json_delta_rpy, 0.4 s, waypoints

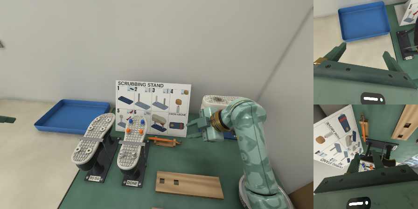R 491 -73 1018, 28 57 -77, -90 -12 -42, 36. L 420 650 1086, 59 -9 -80, -34 -93 -14, 110. Base. Head 8 39. Camera 136 12 1428, 77 11 -63, 14 -99 0

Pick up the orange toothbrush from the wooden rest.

{"right": {"position": {"x": 68.2, "y": 29.1, "z": -132.8}, "rotation": {"roll": -17.0, "pitch": 12.8, "yaw": -13.1}}, "left": {"position": {"x": -0.1, "y": 0.0, "z": 0.3}}}
